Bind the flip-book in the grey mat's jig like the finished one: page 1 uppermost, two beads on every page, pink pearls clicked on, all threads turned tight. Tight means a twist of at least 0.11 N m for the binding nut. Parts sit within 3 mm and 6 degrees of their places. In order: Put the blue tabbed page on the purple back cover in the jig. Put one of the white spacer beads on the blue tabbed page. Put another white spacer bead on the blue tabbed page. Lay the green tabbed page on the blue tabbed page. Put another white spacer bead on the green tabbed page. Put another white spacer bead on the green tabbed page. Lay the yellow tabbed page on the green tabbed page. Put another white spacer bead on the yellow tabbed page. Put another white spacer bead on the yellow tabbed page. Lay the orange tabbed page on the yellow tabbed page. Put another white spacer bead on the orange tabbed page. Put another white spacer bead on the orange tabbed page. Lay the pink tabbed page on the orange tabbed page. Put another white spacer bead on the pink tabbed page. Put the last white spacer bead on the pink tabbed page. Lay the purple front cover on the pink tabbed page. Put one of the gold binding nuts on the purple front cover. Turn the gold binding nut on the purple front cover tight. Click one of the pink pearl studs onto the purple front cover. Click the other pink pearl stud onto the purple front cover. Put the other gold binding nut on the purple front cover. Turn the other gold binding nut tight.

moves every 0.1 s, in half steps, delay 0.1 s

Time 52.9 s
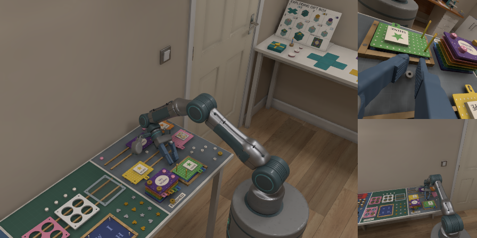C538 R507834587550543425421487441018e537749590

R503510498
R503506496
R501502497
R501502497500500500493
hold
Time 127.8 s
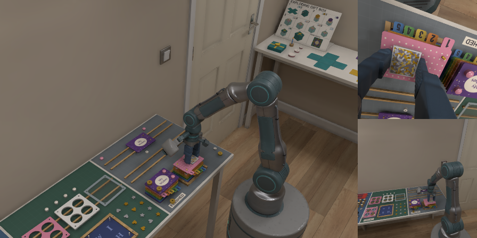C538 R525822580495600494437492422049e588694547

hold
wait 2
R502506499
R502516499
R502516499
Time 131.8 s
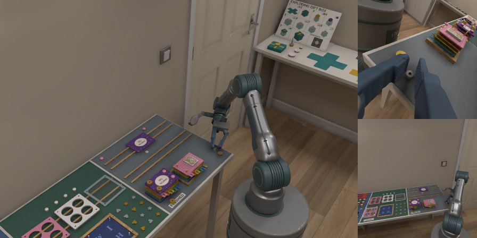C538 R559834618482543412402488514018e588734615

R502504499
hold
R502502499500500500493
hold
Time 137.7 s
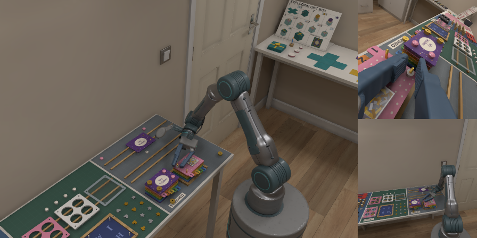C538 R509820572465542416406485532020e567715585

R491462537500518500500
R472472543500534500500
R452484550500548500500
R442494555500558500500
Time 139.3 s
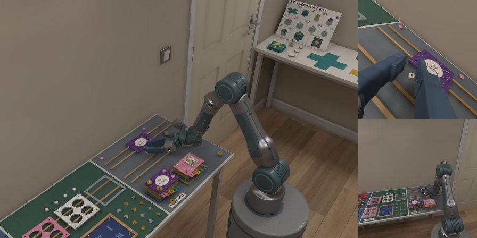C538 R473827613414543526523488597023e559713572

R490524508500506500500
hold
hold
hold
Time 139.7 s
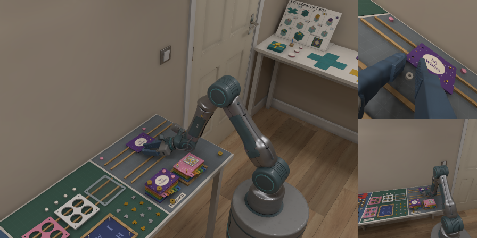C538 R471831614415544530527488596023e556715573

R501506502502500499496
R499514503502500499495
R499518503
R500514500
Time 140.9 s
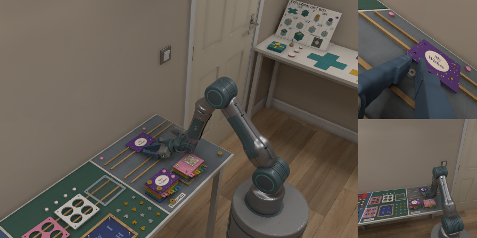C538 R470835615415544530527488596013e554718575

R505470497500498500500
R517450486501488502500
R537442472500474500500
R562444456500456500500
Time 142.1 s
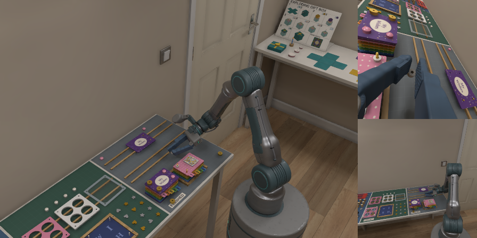C538 R507816588429544445435487574013e581707581

R595492429500436500500
R577496437498452501500
R554500449497468499500
R528500468
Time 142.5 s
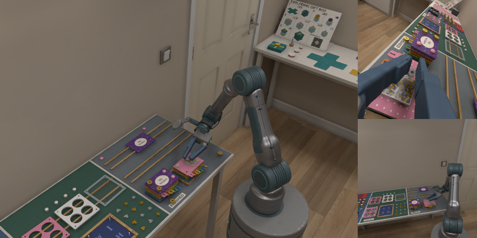C538 R524815576454544422412487545013e581707581

R511500487500494500500
hold
hold
R489498481
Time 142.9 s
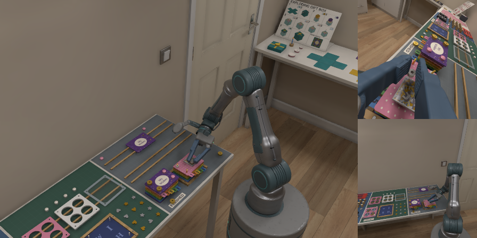C538 R526815573458544420410487541013e581707581

R480498461499500503500
R475498452500500504500
R478498457
R485498469501500502500
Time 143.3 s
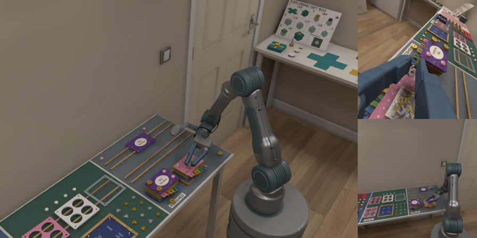C538 R522815566457543420410486541013e578706578

R491500480
R497502490499500503500
R500504496
R501504497
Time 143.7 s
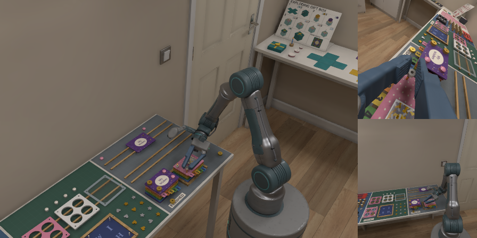C538 R520816563457542420410485540013e577706577

R502502499
R501502497
hold
R501498497
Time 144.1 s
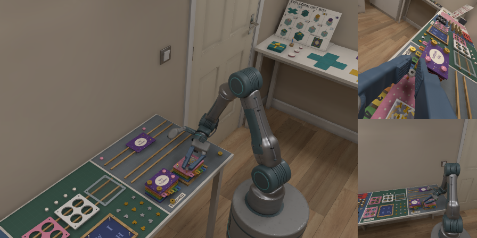C538 R520817563457542420410485541013e577707578

hold
R502500499
R502514499
R501528497
R501524497
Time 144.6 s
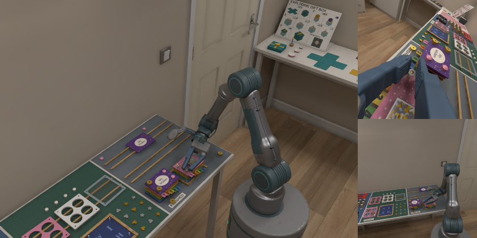C538 R520820563457542420410485541013e575708580

R501512497502500499507
hold
R499498498
hold
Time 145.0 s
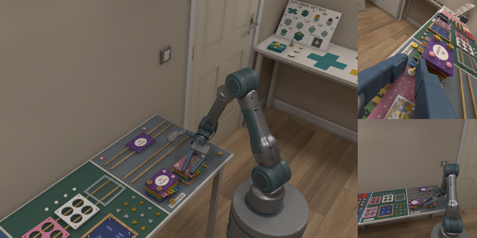C538 R520821563457543420410485540020e574709581

hold
hold
hold
hold
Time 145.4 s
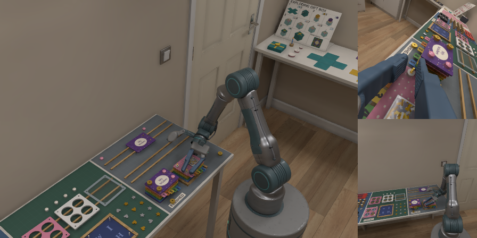C538 R520821563457543420410485540020e574709581

R506482510
R510464522
R505450529502494503500
R496448530502486508507
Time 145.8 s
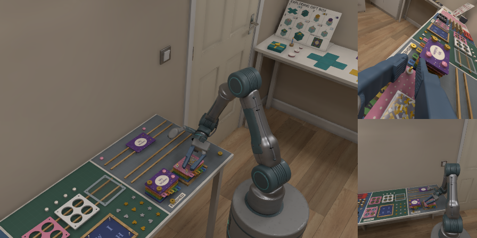C538 R521816567458543420409484539020e578707579

R484460541507472517500
R475472550513460523513
R471486555516450528500
R468494554516444532506
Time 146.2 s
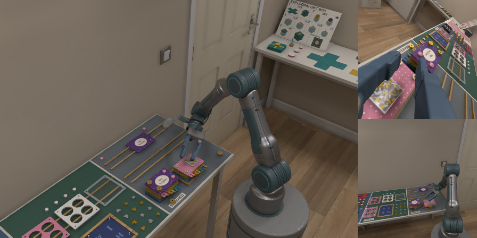C538 R516810577473544414406468513033e573711582

R469500552516442532500
R470502549516444532506
R473506545518444531500
R473508547518444531506
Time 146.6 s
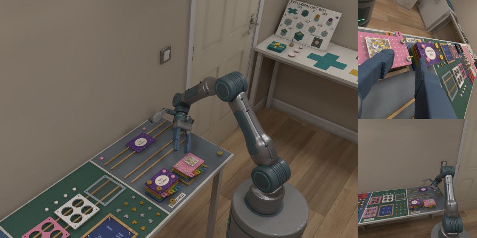C538 R510811588498551414419449471045e562720587

R473510545518444531500
R473510545516444532506
R474512544516442532500
R473514545518442531506
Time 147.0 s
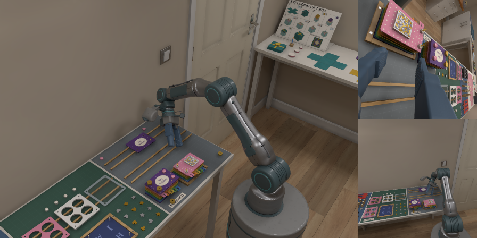C538 R504813598519563425452439437057e553728589

R473514545518444531500
R471514546518444531506
R469516547519444533500
R466518546519442533506
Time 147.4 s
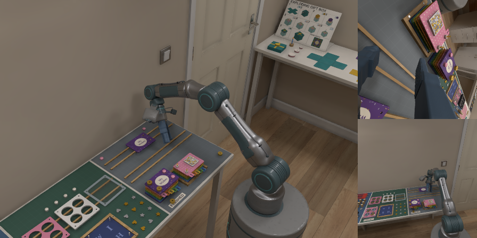C538 R497818610530579446502443418073e547733587

R467518548518442531500
R464520550518442531506
R461522554519444533500
R457522554519444533505
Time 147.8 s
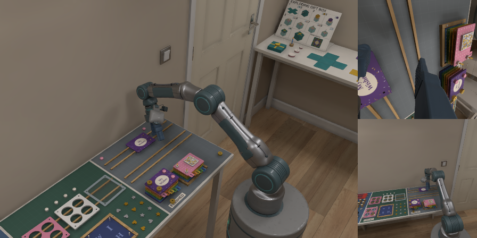C538 R490822619529589466542456421081e544735586

R456524552518448529500
R456526552516454525500
R463526544511468519500
R470524533507482512500
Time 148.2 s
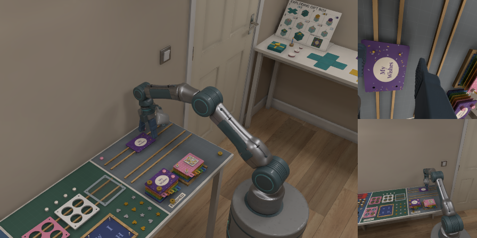C538 R480828631519597483574474437086e541738586

R484516516504492507500
hold
hold
hold
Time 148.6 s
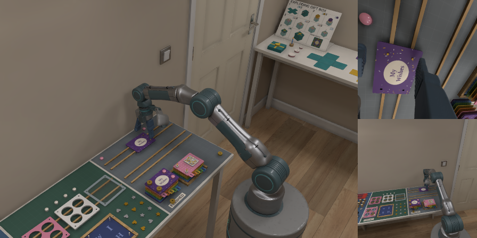C538 R479830632518597485576477439086e540740587

R500512500500502500500
R501524502500504500497
R501528502
R502518499502500499495
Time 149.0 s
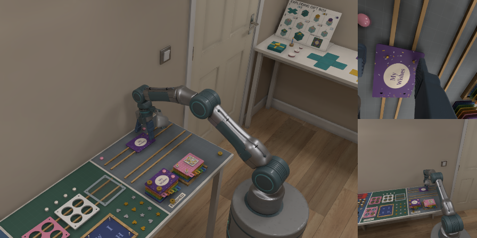C538 R479834633518597485574477437083e540742588

R502510499
R499504498500500500500
R498500501
hold
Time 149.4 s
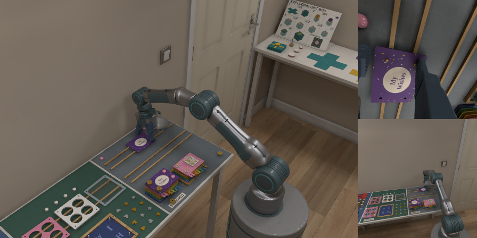C538 R478836633518597485574476438081e539743588

hold
R503496496500500500491
hold
hold
hold
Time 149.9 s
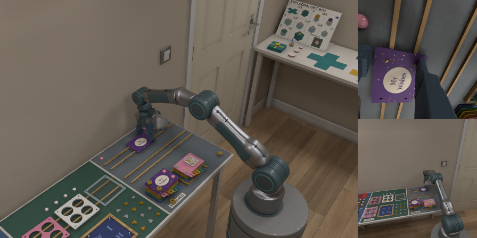C538 R478836633518597485574476438074e539743588

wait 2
R501484497
R504470495
R522456486
R544450473
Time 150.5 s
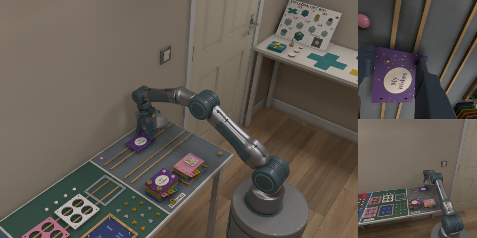C538 R479832633518597485574476438074e541740587

R567448460
R583452451
R592456444500498500500
R596460442
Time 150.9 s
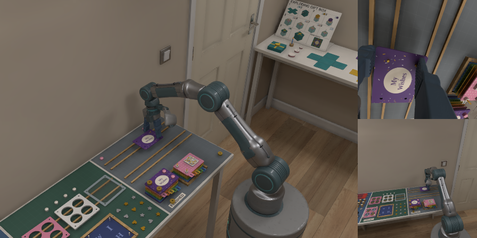C538 R493823625518597485575477438074e553721579

R596466442
R596470442
R596472442
R598476441
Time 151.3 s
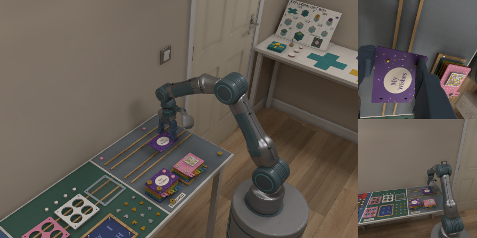C538 R512816613517597485575477438074e568706568

R599482440
R598488441
R594496443499498498500
R589506446
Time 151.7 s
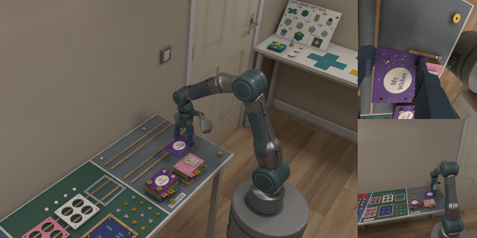C538 R532814601517597485575477438074e583697558

R572516457
R550522470
R524516486
hold
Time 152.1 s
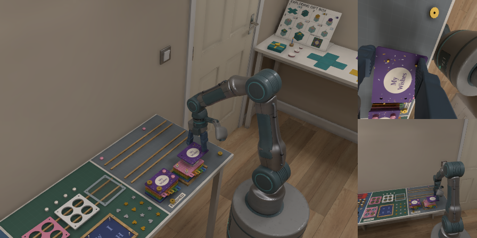C538 R546817594518597485576477439074e589695554

R502498499
hold
R500498496
R489498484
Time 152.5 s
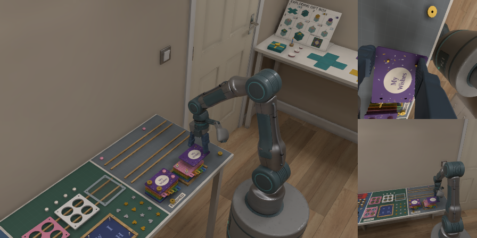C538 R546818594518597485575476439074e589695554

R477498471
R471498464500498500500
R473498465
R481498474
